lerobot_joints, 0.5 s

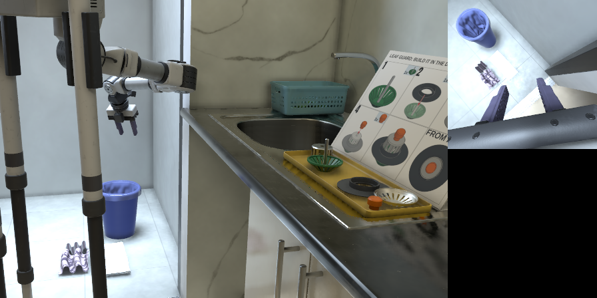R joints 20 77 -103 106 49 -76 74, 711 289 724, 40 9 -91, 33 -94 5, 50. Torso joints 600. Base. Camera -638 -1021 1196, 81 51 -28, 54 -84 4
{"j1.pos": 19.8, "j2.pos": 76.8, "j3.pos": -102.9, "j4.pos": 105.9, "j5.pos": 49.2, "j6.pos": -76.5, "j7.pos": 73.7, "grip.pos": 46, "t1.pos": 599.7, "forward.pos": 0.0, "left.pos": 0.0, "turn_left.pos": 0.0}

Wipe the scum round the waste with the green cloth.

{"j1.pos": 31.8, "j2.pos": 82.0, "j3.pos": -93.5, "j4.pos": 123.1, "j5.pos": 59.3, "j6.pos": -87.2, "j7.pos": 81.2, "grip.pos": 46, "t1.pos": 599.3, "forward.pos": 0.1, "left.pos": 0.0, "turn_left.pos": 0.0}
